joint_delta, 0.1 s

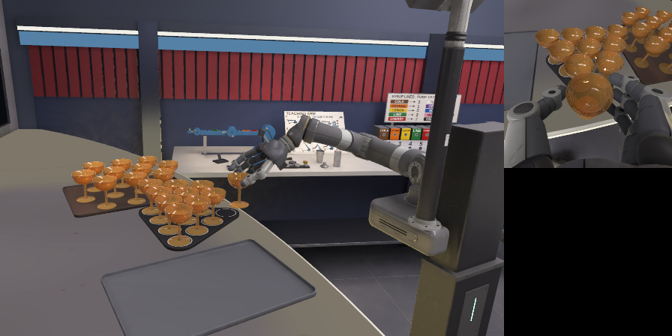R joints 16 93 107 125 87 -68 -36, 393 521 152, 15 81 -57, 98 -18 0, 78, tips 0 -49 176, 30 45 178, 0 52 178, -30 44 178. Torso joints 771. Base. Camera -777 1115 575, 84 -45 -29, -46 -88 3

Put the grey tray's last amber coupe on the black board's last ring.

R508518489473493513462485t500502500i500501500m500495500r500501500 T502 B500500500
